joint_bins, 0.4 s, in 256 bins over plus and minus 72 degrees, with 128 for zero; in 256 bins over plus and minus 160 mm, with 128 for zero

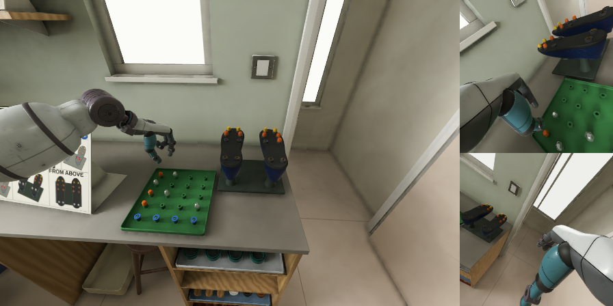R joints 105 82 -17 124 -84 109 -142, 469 -433 470, 0 0 -100, 100 0 0, 119, tips 21 -14 152, 30 130 154, 6 130 155. L joints 97 62 -61 106 76 -62 8, 765 279 115, 1 -1 -100, -84 55 -2, 14, tips 21 -33 153, 23 -82 154, 9 -54 93. Torso joints 369. Base. Head 3 36. Camera 243 5 514, 81 4 -59, 5 -100 0

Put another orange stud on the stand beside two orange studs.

128 128 128 128 128 128 128 255 128 128 128 128 128 128 128 128 128 122 132 128 127 126 134 126 31 128 128 128 128 128 128 128 128 128 128 128 128 128 128 128
